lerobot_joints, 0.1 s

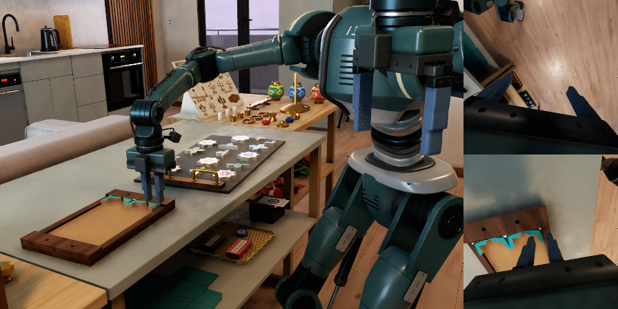R joints 81 31 -99 78 85 -75 5, 529 -165 51, 0 1 -100, -69 72 0, 23. L joints 2 109 12 100 111 -99 13, 358 472 338, 0 0 -100, 0 100 0, 110. Torso joints 391. Base. Camera 727 906 479, -34 -89 -29, -93 36 -3
{"right_j1.pos": 80.7, "right_j2.pos": 30.6, "right_j3.pos": -99.0, "right_j4.pos": 77.8, "right_j5.pos": 85.2, "right_j6.pos": -74.8, "right_j7.pos": 4.8, "right_grip.pos": 21, "left_j1.pos": 1.8, "left_j2.pos": 108.8, "left_j3.pos": 11.6, "left_j4.pos": 99.8, "left_j5.pos": 111.1, "left_j6.pos": -99.4, "left_j7.pos": 13.2, "left_grip.pos": 100, "t1.pos": 391.3, "forward.pos": 0.0, "left.pos": 0.0, "turn_left.pos": 0.0}

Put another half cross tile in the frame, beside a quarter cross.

{"right_j1.pos": 82.8, "right_j2.pos": 38.1, "right_j3.pos": -99.7, "right_j4.pos": 89.0, "right_j5.pos": 84.7, "right_j6.pos": -75.7, "right_j7.pos": 6.4, "right_grip.pos": 30, "left_j1.pos": 1.9, "left_j2.pos": 108.8, "left_j3.pos": 11.6, "left_j4.pos": 99.8, "left_j5.pos": 111.2, "left_j6.pos": -99.4, "left_j7.pos": 13.2, "left_grip.pos": 100, "t1.pos": 391.0, "forward.pos": 0.0, "left.pos": 0.0, "turn_left.pos": 0.0}
